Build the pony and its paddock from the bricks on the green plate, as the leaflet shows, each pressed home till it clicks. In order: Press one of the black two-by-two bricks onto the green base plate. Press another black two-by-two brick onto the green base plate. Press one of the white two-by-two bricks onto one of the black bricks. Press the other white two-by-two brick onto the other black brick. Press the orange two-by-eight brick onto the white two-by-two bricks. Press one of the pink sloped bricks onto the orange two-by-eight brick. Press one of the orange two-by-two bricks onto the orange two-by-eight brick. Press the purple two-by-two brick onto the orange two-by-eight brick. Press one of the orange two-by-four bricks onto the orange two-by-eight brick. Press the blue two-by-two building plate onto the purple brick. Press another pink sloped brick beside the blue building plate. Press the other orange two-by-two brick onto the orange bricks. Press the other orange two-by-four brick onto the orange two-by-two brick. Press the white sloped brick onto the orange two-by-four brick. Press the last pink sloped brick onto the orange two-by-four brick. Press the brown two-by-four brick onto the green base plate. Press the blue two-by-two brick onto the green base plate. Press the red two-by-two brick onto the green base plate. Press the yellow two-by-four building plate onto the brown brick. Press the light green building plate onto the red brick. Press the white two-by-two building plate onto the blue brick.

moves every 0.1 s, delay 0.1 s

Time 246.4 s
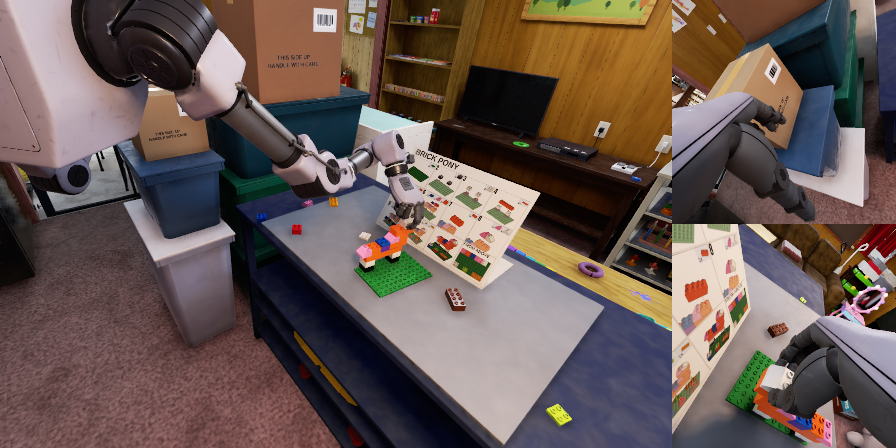C533 R559624451501600500550500413025t515525624i522566625m505566625r488543556l472540551e492573411 L345573503500600500480500402096t515512623i526395624m505394625r484394622l460398603e341588432

hold
R497509498t505535486
R497510498
R496510498
hold
Rt504536485i499483494m500484493
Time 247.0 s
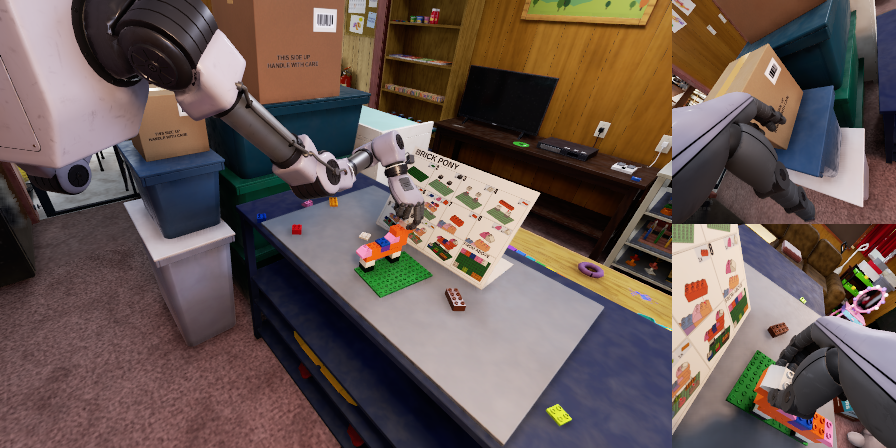C533 R559624451501600500550499414025t515525624i522565625m505565624r488543556l472540551e492573410 L345573503500600500480500402096t515512623i526395624m505394625r484394622l460398603e341588432

hold
R497509498t503528490i499487496m500488495
R498505499t501510498i500495499m500496499
R500501500500500500500t500499500i500501500m500500501
R500500500
Rm500501500
